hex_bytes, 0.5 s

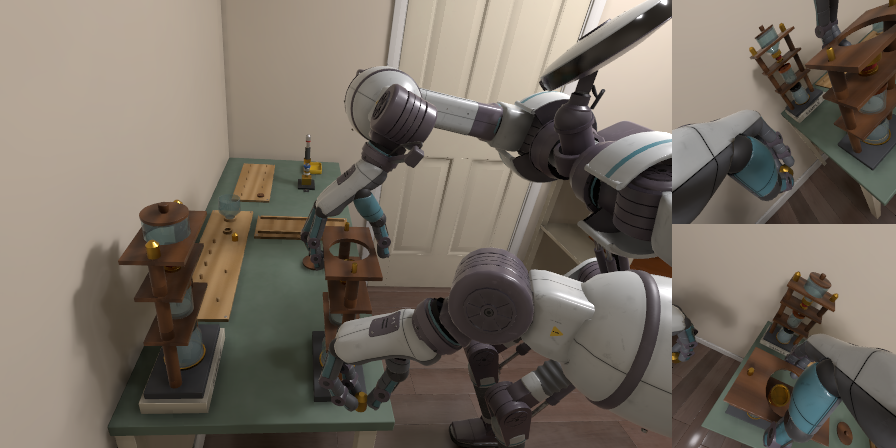R 56 398 611, 22 97 -8, -98 22 -1, 93, tips 21 0 153, 34 116 154, 9 110 154. L 74 483 381, 0 100 -1, 98 0 -18, 9, tips 21 -41 153, 34 -69 155, 9 -71 154. Base. Camera 679, 4 49 87, 100 -8 0

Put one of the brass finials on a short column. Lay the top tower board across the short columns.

80080080080080080005A7FF7B280180485980E80188880F800800800800800800FFF800800800800800800800800800800800800
